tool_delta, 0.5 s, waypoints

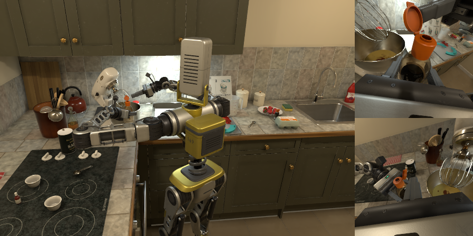R -264 524 1449, -92 34 -18, -19 0 98, 0. L -281 617 1407, 44 34 83, 88 0 -47, 59. Base. Camera 842, 0 42 91, 100 -1 0

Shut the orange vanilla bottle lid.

R503499530 L500500500500500500490 B500500500
